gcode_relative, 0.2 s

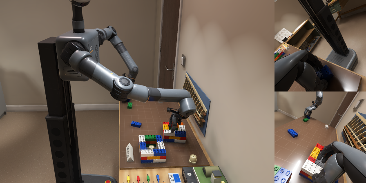R 595 -129 106, -21 -1 -98, -2 100 -1, 42, tips 17 17 124, 26 76 125, 6 75 125, -13 40 63. L 260 386 31, 2 0 -100, 36 93 1, 28, tips 17 -24 123, 25 -69 124, 6 -68 125, -13 -41 59. Base. Camera 477 -1283 825, -7 91 -40, 100 8 2

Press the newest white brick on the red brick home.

T1 G91 G1 X-3.7 Y9.9 Z1.7 A-0.1 B-4.0 C0.0 S41.9
T2 G91 G1 X0.0 Y0.0 Z0.0 A0.0 B0.0 C0.0 S12.7
